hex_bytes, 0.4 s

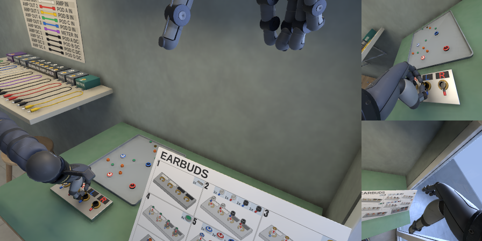R 47 36 234, 0 100 0, 93 0 37, 96, tips 15 -12 123, 21 106 124, 4 106 125, -13 107 122, -28 104 102. L -275 582 532, 0 100 0, -15 0 -99, 0, tips 17 -35 107, 19 -56 108, 7 -43 68, -10 -41 61, -21 -40 55. Base. Camera 618, 3 49 87, 100 -6 0

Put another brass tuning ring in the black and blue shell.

8008008008008008000008008008008008008008008008008008008008008008007FC807859800800800FFF800800800800800800800800800800800800800800800800800800
